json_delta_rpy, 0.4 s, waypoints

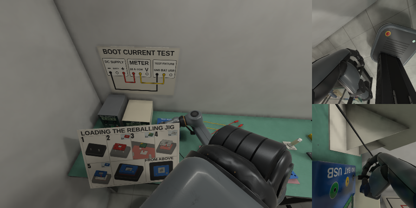R 389 -349 839, 76 17 -63, 0 97 26, 0, tips 16 35 107, 25 56 109, 6 45 63, -14 43 56. L 102 225 724, -66 -64 -39, 0 -52 85, 29, tips 17 -15 108, 27 -77 109, 6 -44 75, -13 -40 67. Base. Head -43 45. Camera 110 -56 1446, 52 -49 -70, -68 -73 0

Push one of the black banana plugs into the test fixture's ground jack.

{"right": {"position": {"x": 13.3, "y": 6.9, "z": -0.7}, "rotation": {"roll": -6.0, "pitch": 10.1, "yaw": -3.5}, "thumb": {"thumb_x": 2.0, "thumb_y": 4.0, "thumb_z": -1.0}, "index": {"index_x": 0.0, "index_y": -3.0, "index_z": -2.0}, "middle": {"middle_x": 0.0, "middle_y": -1.0, "middle_z": 2.0}, "ring": {"ring_x": 0.0, "ring_y": -1.0, "ring_z": 2.0}}, "left": {"position": {"x": 0.0, "y": 0.3, "z": 0.0}, "thumb": {"thumb_x": 0.1, "thumb_y": 0.3, "thumb_z": 0.2}, "index": {"index_x": 0.0, "index_y": -0.3, "index_z": -0.2}, "middle": {"middle_x": 0.0, "middle_y": -0.1, "middle_z": 0.0}, "ring": {"ring_x": 0.0, "ring_y": 0.1, "ring_z": 0.1}}, "base": {"forward": 0.1, "left": 0.0, "turn_left": 0.0}, "head": {"pan": 0.1, "tilt": 0.0}}
